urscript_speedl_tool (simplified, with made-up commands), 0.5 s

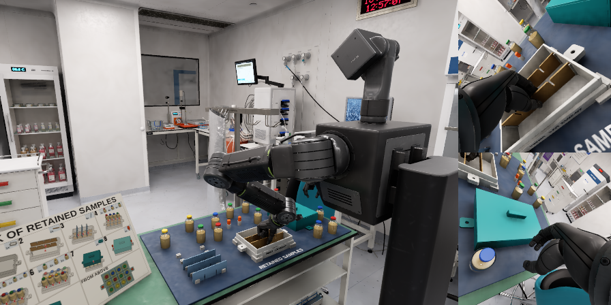R 424 502 1247, -1 100 0, -98 -1 22, 29, tips 13 18 104, 20 60 106, 5 60 105, -8 34 56, -18 33 50. L 158 580 949, -6 100 -4, 51 0 -86, 0, tips 12 -34 105, 20 -47 105, 6 -46 106, -8 -34 51, -18 -34 46. Base. Camera 1515, 0 22 98, 100 -1 0

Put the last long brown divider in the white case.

right: speedl(in_tool([0.000, 0.000, 0.000, 0.00, 0.00, 0.00]), a=5)
right: rq_move(161)
right: set_thumb([0.000, 0.000, 0.000])
right: set_index([0.000, 0.000, 0.000])
right: set_middle([0.000, 0.000, 0.000])
right: set_ring([0.000, 0.000, 0.000])
right: set_little([0.000, 0.000, 0.000])
left: speedl(in_tool([-0.003, -0.001, -0.037, 0.00, 0.00, 0.00]), a=5)
left: rq_move(219)
left: set_thumb([0.000, 0.019, 0.000])
left: set_index([0.000, -0.017, 0.001])
left: set_middle([0.000, -0.017, 0.001])
left: set_ring([0.000, 0.000, 0.002])
left: set_little([0.000, 0.000, 0.002])
set_base([0.000, 0.000, 0.000])
